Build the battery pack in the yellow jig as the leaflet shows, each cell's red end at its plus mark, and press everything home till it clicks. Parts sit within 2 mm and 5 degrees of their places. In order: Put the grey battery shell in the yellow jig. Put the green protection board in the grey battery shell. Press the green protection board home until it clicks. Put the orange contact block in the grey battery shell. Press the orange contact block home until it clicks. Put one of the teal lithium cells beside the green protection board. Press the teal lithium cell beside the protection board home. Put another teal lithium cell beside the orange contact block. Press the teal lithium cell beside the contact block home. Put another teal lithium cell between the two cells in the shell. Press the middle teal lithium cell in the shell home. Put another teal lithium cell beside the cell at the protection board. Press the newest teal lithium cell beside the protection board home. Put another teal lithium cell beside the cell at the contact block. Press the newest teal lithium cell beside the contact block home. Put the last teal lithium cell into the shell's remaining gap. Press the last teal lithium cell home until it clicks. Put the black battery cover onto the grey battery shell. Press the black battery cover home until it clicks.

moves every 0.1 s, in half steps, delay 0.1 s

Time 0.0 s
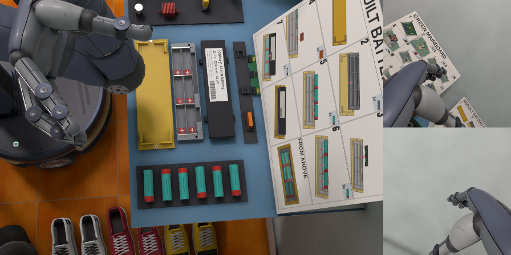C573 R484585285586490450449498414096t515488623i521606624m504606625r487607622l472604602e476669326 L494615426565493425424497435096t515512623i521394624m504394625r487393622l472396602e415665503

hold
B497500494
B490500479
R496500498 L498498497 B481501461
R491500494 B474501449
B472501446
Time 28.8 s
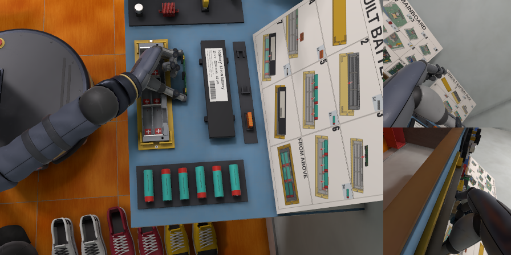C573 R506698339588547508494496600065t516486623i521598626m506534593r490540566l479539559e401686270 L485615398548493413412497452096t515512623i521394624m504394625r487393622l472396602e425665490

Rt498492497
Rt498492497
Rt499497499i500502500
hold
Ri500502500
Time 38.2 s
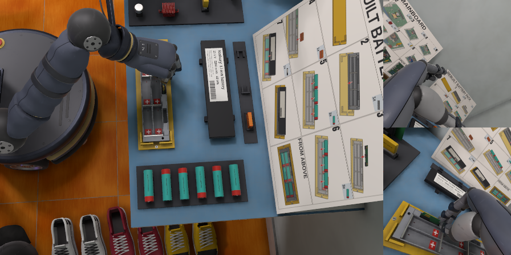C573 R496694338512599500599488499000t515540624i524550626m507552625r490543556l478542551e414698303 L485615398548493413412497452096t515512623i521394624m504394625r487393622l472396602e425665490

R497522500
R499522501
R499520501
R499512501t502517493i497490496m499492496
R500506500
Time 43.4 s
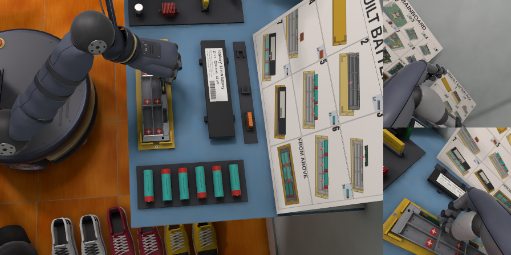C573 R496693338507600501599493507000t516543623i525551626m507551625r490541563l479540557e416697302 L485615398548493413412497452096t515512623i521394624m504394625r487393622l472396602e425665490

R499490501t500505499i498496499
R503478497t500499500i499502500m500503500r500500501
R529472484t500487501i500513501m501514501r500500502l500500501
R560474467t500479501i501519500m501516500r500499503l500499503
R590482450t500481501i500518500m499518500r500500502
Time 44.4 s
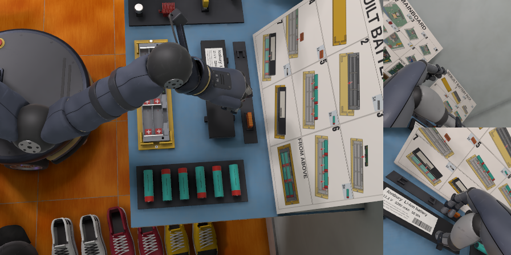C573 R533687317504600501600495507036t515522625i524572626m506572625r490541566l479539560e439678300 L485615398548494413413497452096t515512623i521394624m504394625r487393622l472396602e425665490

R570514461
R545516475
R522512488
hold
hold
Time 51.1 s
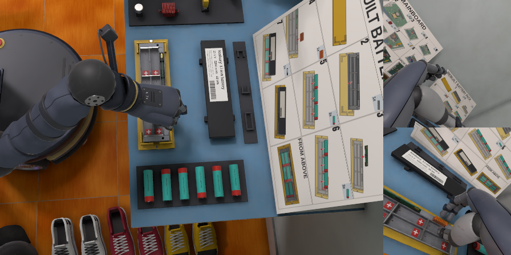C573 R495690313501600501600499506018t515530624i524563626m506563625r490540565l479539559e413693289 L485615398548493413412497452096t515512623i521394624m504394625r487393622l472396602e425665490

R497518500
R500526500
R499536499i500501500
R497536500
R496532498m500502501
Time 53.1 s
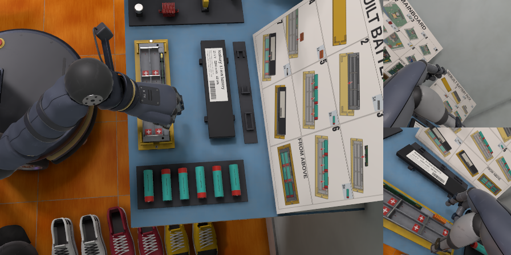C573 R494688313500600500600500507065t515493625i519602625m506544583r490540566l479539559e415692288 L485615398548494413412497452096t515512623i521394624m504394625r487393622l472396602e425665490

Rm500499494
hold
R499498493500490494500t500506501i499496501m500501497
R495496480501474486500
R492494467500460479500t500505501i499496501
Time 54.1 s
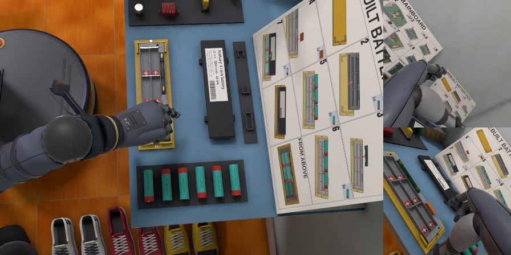C573 R492686300528596502576476561063t515494624i515599626m506544574r490540566l479539559e396690274 L485615398548493413412497452096t515512623i521394624m504394625r487393622l472396602e425665490

R488498454479444468500e473486473
R488498454476444468500
R489502453473446468500
R488504451469448466500
R488506451468452467500
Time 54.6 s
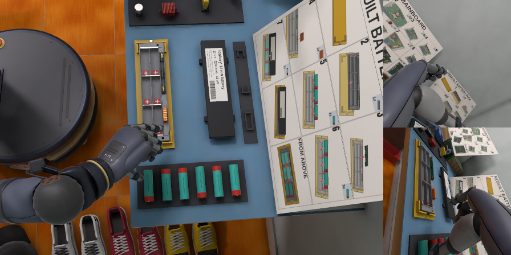C573 R490685287556583504526478594062t515494624i515599626m506544574r490540566l479539559e391685267 L485615398548494413412497452096t515512623i521394624m504394625r487393622l472396602e425665490

R489508453470458470500
R492514459474468478500
R493516466481480485500
R495514477490490492500
R498506489
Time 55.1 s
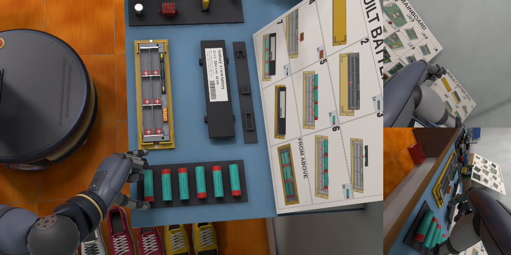C573 R488688276571570506493499600062t515494624i515599626m506544574r490540566l479539559e389683264 L485615398548494413412497452096t515512623i521394624m504394625r487393622l472396602e425665490

hold
hold
hold
R507522502499500493500t500509500i500493500
R511542503499500487500t500513500i500490500
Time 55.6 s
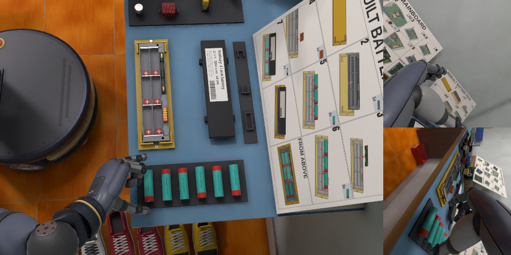C573 R488690275573568506492500600060t515496624i515597626m506544574r490540566l479539559e388684265 L485615398548493413412497452096t515512623i521394624m504394625r487393622l472396602e425665490

R507540502501500489500t500512500i500490499
R503524500t500511500i500491499
R500510500t500505500i500490500
Rt500499500i500495500
Rt501504500
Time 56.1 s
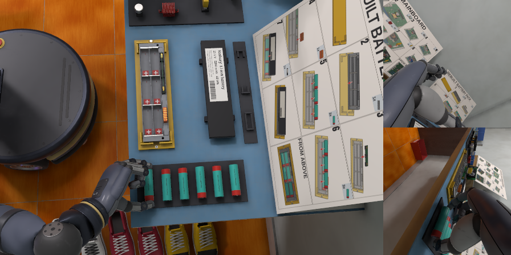C573 R489696275576565506492500600042t515507624i515584625m506544574r490540566l479539559e387687268 L485615398548493413412497452096t515512623i521394624m504394625r487393622l472396602e425665490

Rt501511500i501492500m500500498r500500498l500500498
Rt501517499i501487499m500500497r500500497l501500497
Ri501486499m500500497
Rt501516499i501485499m500500497r500500497l501501497
Rm500500497r500500497
Rm500500497l500500498
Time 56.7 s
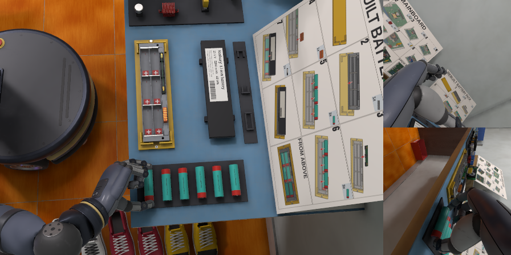C573 R489696275576565506492500600040t514509625i515584625m506544569r490540561l479540555e387687268 L485615398548494413412497452096t515512623i521394624m504394625r487393622l472396602e425665490

Rm500500497r500500497l500500498
hold
R500492500m500500497r500501497l500501498
R501480504
R500464521m500500497r500501498l500501498
R501456545
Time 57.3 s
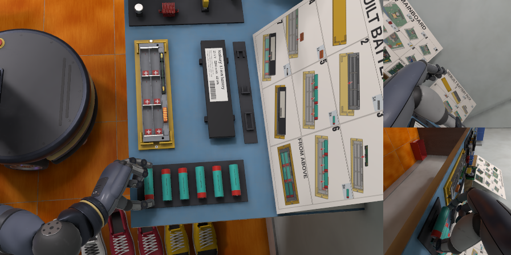C573 R490692277576565506492500600040t515509625i515584625m506544565r490541558l478541552e387686268 L485615398548494413412497452096t515512623i521394624m504394625r487393622l472396602e425665490

R501462578
R501474602m500501499r500501499l500501499e509518522
R499484615e511524530
R500492616
R500498616
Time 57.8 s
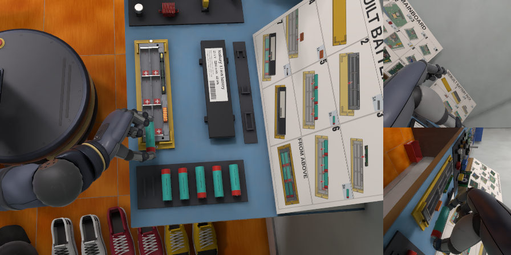C573 R490685304576565505492500600040t515509625i515584625m506545563r490542556l478542551e391690273 L485615398548493413412497452096t515512623i521394624m504394625r487393622l472396602e425665490

R499500617
R500502616e528526545
R500506613e527530554
R498510602e522526551
R499514585e515522546
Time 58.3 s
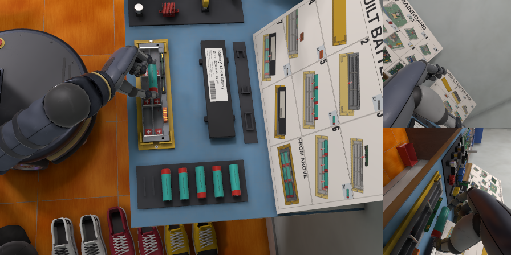C573 R490687336576565505493500600040t515509625i515584625m506545563r490542556l478542551e398697285 L485615398548493413413497452096t515512623i521394624m504394625r487393622l472396602e425665490

R499518561
R500516538
R501510518
R500504506501500499500
hold
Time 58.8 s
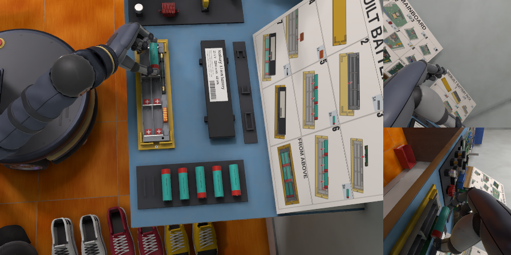C573 R491690345576564506492500600040t515509625i515584625m506545563r490542556l478542551e399700291 L485615398548493413412497452096t515512623i521394624m504394625r487393622l472396602e425665490

hold
R500506497
R499512496499498499500
R499512496
R500510497
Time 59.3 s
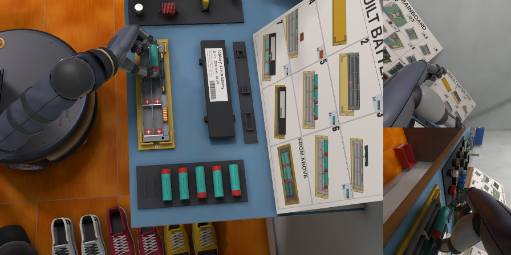C573 R490692345577564506492500600040t515509625i515584625m506545563r490542556l478542551e397700290 L485615398548494413412497452096t515512623i521394624m504394625r487393622l472396602e425665490

R500510500
R499510501
R500508500
hold
hold
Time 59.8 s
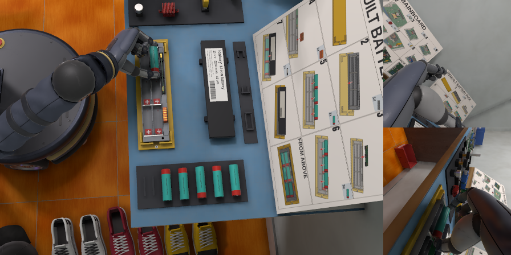C573 R490694345577564506492500600040t513510624i514584625m506545563r490542556l478542551e396700290 L485615398548493413412497452096t515512623i521394624m504394625r487393622l472396602e425665490

R500502500t502511499i501489499r500501500
R500498500500500503500t501504500i501496500
R500486500500500508500t500499500i500501500r500499500
R501476501499500517500t500498500i500502500r500499500
R503476503499500525500t499497500i499503500
R503484503497502530500t500497500i500503500e559484508
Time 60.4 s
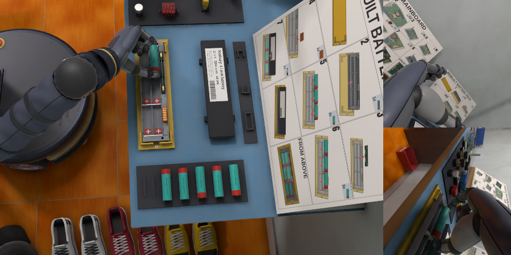C573 R490691345571571506492500600043t514508624i514586625m506545563r490542556l478542550e404697290 L485615398548494413412497452096t515512623i521394624m504394625r487393622l472396602e425665490

R501492501498502521500m500499505r500500503l500498503
R500498500t501498500m500500506r500499503l500499503
Rt501499500m500500506r500499507l501498506
Ri501500500m500500506l501499503
Rt501503500i501495500m500499506r499499506l501499506
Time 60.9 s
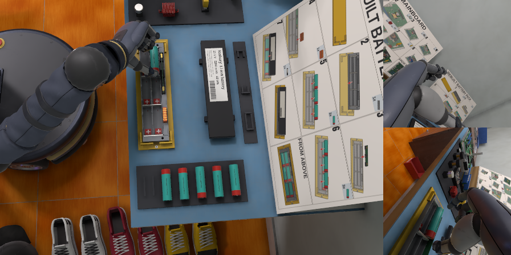C573 R490690345562579505493500600047t514505625i514589625m506545569r491541561l478540555e409696291 L485615398548493413412497452096t515512623i521394624m504394625r487393622l472396602e425665490

R501498501500500508500t501511500i501487500
R503496500499500517500i500487500r500500502
R503496500498500513500t500510500i500490500
R500500500t500507500
Rt500505499i500493499m500500499r500500499l500500499
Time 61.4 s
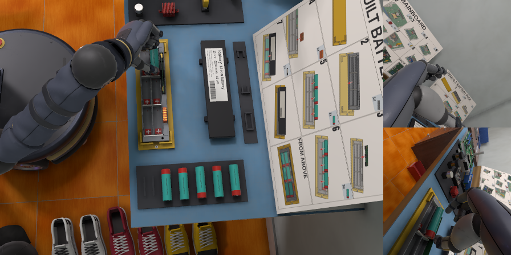C573 R491690345555584504493500600028t515516625i515575625m506543574r490540566l479539560e413694291 L485615398548494413412497452096t515512623i521394624m504394625r487393622l472396602e425665490

R500502500t500499500i500499500m500500499r499500500l500500499
R500504500t500504499i500495499
R500508500t501516497i502485497m500500498r500500498l500500498
R500514500t500504500i500497500m500500501r501500500l500500501
R499520501t501498501i499506501r500500501
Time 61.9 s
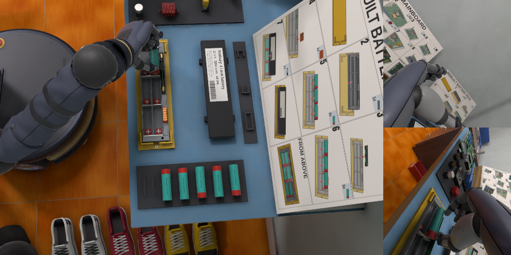C573 R491691345555583504493500600012t514526623i516564624m506543572r490540565l478539558e412695291 L485615398548493413412497452096t515512623i521394624m504394625r487393622l472396602e425665490

R499526499t502491502i499511502
R500528500t502491502i499511502
R500528500t502492501i499512502
R500524500t503492501i499514502
R500514500t504493500i500515502
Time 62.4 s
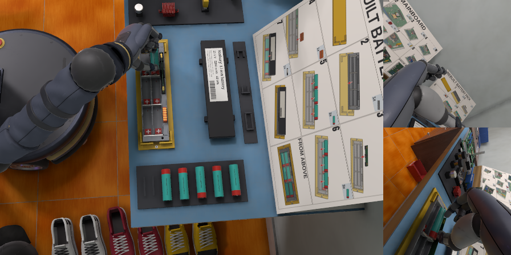C573 R490692345557582504493500600018t513522624i515566624m506543574r490540566l478539560e410695291 L485615398548493413412498452096t515512623i521394624m504394625r487393622l472396602e425665490

R501502501i500516502
R500490503498498504500t503498500i500516502
R500480503t500503500i501511501e515494508
R500482500t499504500i501498500
R500492500i500491499
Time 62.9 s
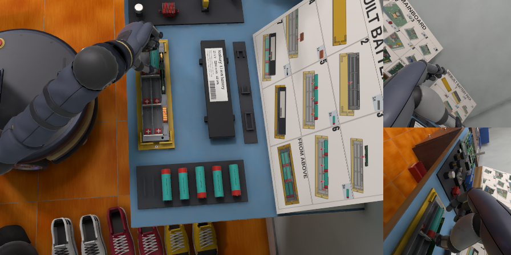C573 R490690345555584504492500600031t516518624i515584626m506543574r490540566l478539560e413694291 L485615398548493413412497452096t515512623i521394624m504394625r487393622l472396602e425665490

Rt499502500i500490499
hold
R500500497501502501500t500494500i500504500
R502492487510514505500t500485500i500514500
R503484473521528511500t500477500i500522500
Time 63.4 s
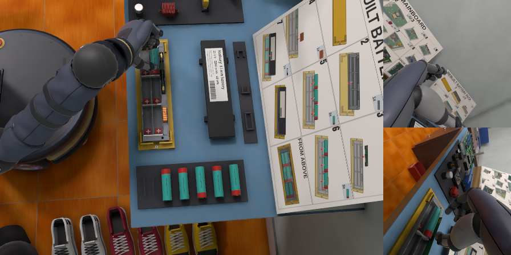C573 R491689344554584504494499600028t515517624i515577625m506543574r490540566l478539560e413695291 L485615398548493413412497452096t515512623i521394624m504394625r487393622l472396602e425665490

R505480463527540521500t500480500i500520500
R508480458530546530500
R509484457527550535500i500504500
R508486455521552538500e512500510
R509486454515556535500e517498509
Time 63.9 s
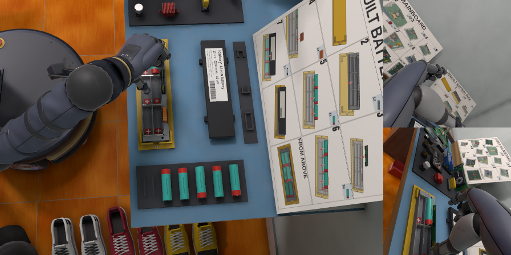C573 R491684334534594508538479590062t515495625i515600625m506543574r490540566l478539560e412696293 L485615398548494413412497452096t515512623i521394624m504394625r487393622l472396602e425665490

R509488454510560532500e515496505
R508490452509562527500e510496505
R507492451506564522500e504498504
R507494451504564516500e503502506
R505496449504566513500
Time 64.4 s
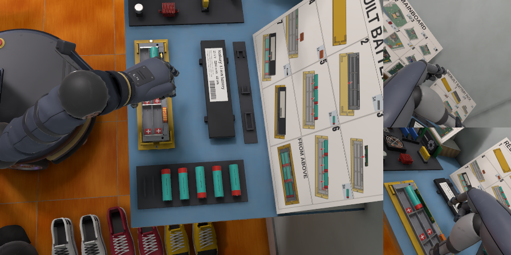C573 R493682320512599505586487550062t515494625i515600626m506543574r490540566l478539560e415695295 L485615398548493413412497452096t515512623i521394624m504394625r487393622l472396602e425665490

R505498449505568509500
R505498449504568504500
R504500448504568502500
R504500448507566499500
R502502449509566495500
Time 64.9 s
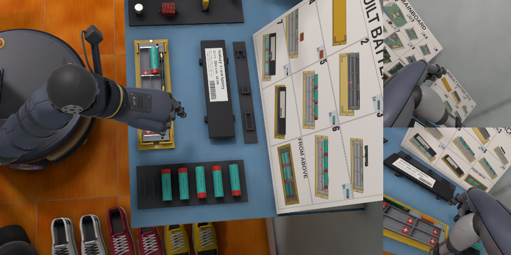C573 R494682305510599505599491487062t515494625i515600626m506543574r490540566l478539560e414696298 L485615398548493413412497452096t515512623i521394624m504394625r487393622l472396602e425665490

R502504452510566493500
R501504453512566489500
R501504453516564485500
R501506456519562480500
R499508457519560477500e479514516
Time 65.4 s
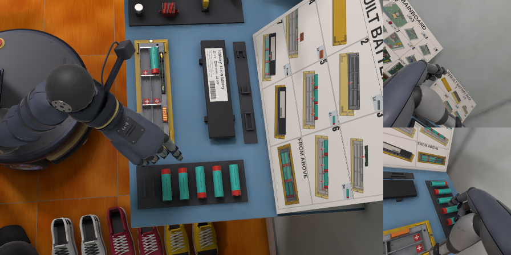C573 R495682292525596509571489430062t515495625i515599626m506543574r490540566l478539560e412700306 L485615398548494413412497452096t515512623i521394624m504394625r487393622l472396602e425665490

R499510460521558473500e471512494
R499510460523556469500e468512494
R498516459523552469500e465512494
R499522460521546470500e465510491
R500528462517534477500e465508488
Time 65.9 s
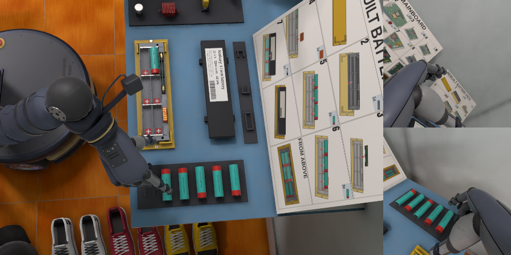C573 R495685281555583508522494403062t515495625i515599626m506543574r490540566l478539560e404703305 L485615398548493413412497452096t515512623i521394624m504394625r487393622l472396602e425665490

R500530467511522485500e473506495
R499520482505512493500
hold
R500500500500500500500
hold
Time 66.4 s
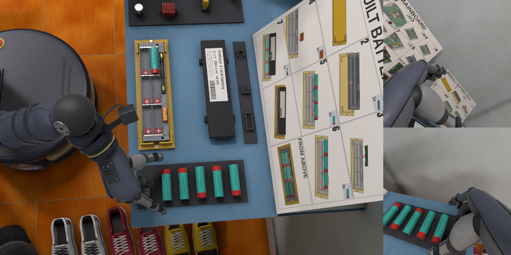C573 R496690275564577505507500400062t515495625i515599626m506543574r490540566l478539560e400704304 L485615398548494413412497452096t515512623i521394624m504394625r487393622l472396602e425665490

R500504500t500504500i500497500
R503522500502500493500t500512500i500489500
R507540502502500487500i500489500
R504536502t500510499i500491499e466506501
R501524501499500496500t500510500i500490500e477500486
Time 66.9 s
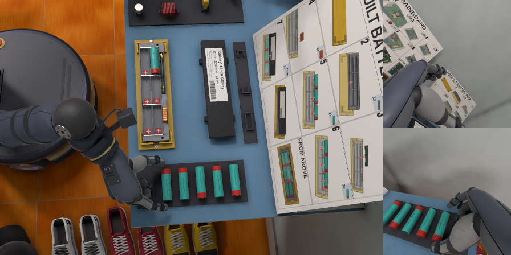C573 R497696275568574506508500400045t515505625i515589626m506543574r490540566l478539560e395705306 L485615398548493413412497452096t515512623i521394624m504394625r487393622l472396602e425665490

R500512500t500502500i500498500l501500499
Rt500508500i500493500m500500498r500500498l501500498
Rt500513499i501488499m500500497r500500497l501500497
Rt500515499i501486499m500500497
Rt500516499i501485499m500500497r500500497l501500497
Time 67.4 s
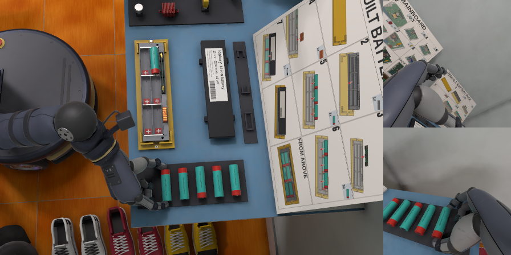C573 R497697275569573505508500400040t516509624i515585625m506544572r490540564l479539558e393705305 L485615398548493413412497452096t515512623i521394624m504394625r487393622l472396602e425665490

Rm500500497r500500497
Rm500500497l500500498
Rm500500497r500500497l500500498
hold
Rm500500497r500501497l500501498
R501500499
R501492499t499516498m500500497r500501498l500501498
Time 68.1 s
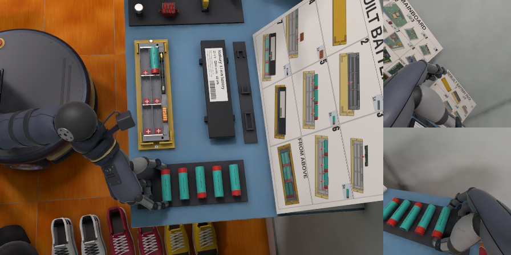C573 R497697275569573505508500400039t516510625i515584625m506544566r490540559l478540553e393705305 L485615398548493413412497452096t515512623i521394624m504394625r487393622l472396602e425665490

R500480500500498500500
R500460506491486502500
R499444511481472506500t501515499m500501499r500501499l500501499
R501442518475458512500
R499452523472448520500e507468421
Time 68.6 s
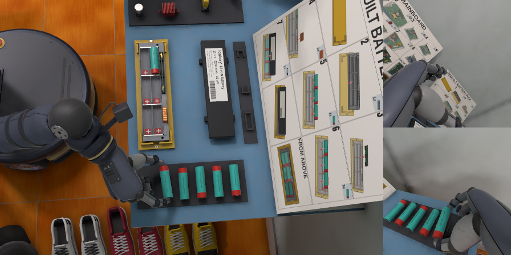C573 R497688277565576508523491403039t514510624i515585625m506544563r490541557l478541551e395703296 L485615398548493413412497452096t515512623i521394624m504394625r487393622l472396602e425665490

R500468524472444523500r500502499e504462415
R500478524472442523500
R500484524474440519500
R500486524474440513500
R499490525474438507500
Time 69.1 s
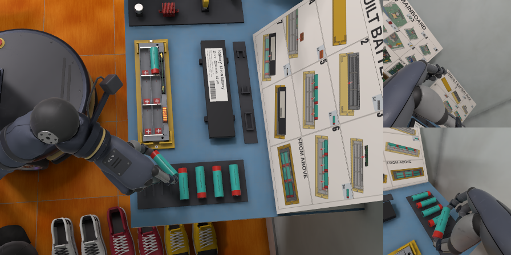C573 R496681284542590515572477434040t514510624i515585625m506545563r490543556l478542551e395692276 L485615398548494413412497452096t515512623i521394624m504394625r487393622l472396602e425665490

R497494527476436503500
R496496525476436500500
R499496525478436496500
R497498527480436493500t502516499
R496500525481436491500
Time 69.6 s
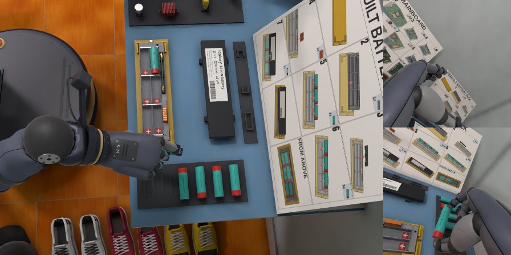C573 R495680291531594514595469493040t515510624i515585625m506545563r490543556l478542551e390681262 L485615398548493413412497452096t515512623i521394624m504394625r487393622l472396602e425665490

R496500525481436488500
R496502525482438484500
R497504524481440479500
R496504522478440476500e502490493
R495506521479442474500
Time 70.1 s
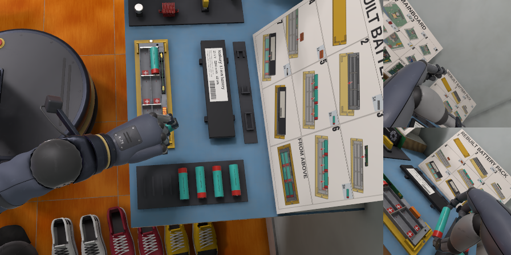C573 R494681299536592514575462554040t515510624i515585625m506545563r490543556l478542551e389673256 L485615398548494413412497452096t515512623i521394624m504394625r487393622l472396602e425665490

R495506521477444469500
R495508521473448465500
R495510521469452463500
R492514521465456462500
R492516521462460461500
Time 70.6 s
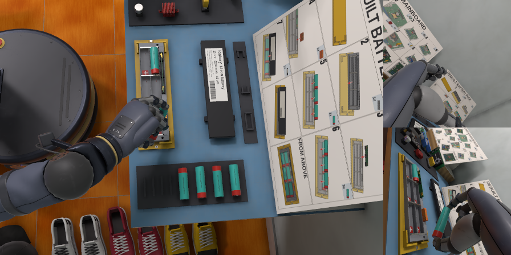C573 R494682304557581514527466590040t516510624i515585625m506545563r490543556l478542551e390675258 L485615398548494413412497452096t515512623i521394624m504394625r487393622l472396602e425665490

R492518521461464463500
R493522520460470468500
R496530520469480477500
R496532517478486485500
R497520511489492491500
